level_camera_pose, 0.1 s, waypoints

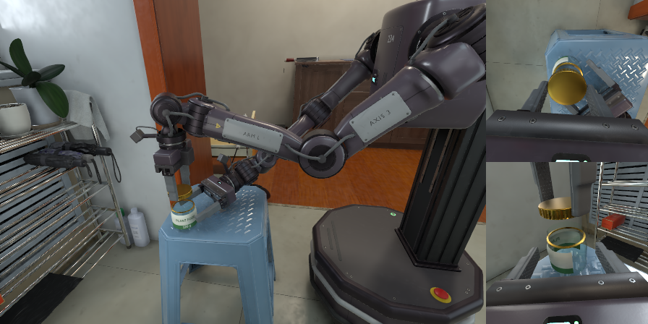R -157 396 556, -76 21 -62, -63 0 78, 92. L -173 321 541, 0 100 0, 22 0 98, 61. Camera 901, -1 42 91, 100 3 0
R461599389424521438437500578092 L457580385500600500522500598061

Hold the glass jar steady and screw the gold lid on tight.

R457600386424521438437500578092 L457580385500600500521500598052
